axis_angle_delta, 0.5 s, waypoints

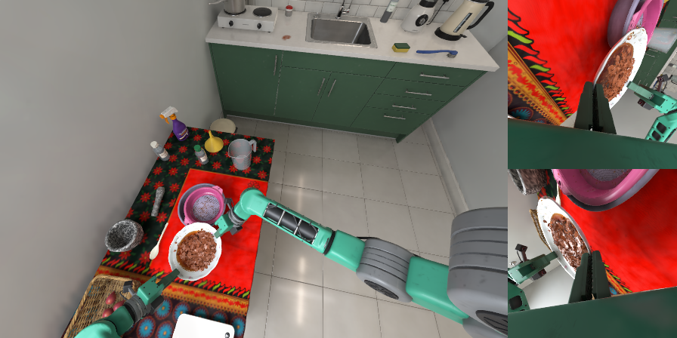R 409 -13 125, 20 68 -70, -19 -68 -71, 4. L 425 161 126, 5 -71 -70, 5 -70 71, 4. Base. Camera 242 -49 850, 31 -36 -88, -75 -66 0

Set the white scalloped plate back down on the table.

right position: -2.1 4.2 -4.2; rotation: -0.10 0.06 -0.99 3.5; gripper: 0.0
left position: -0.8 3.9 -4.3; rotation: 0.14 -0.05 -0.99 4.0; gripper: 0.0
base: 0.0 0.0 0.0
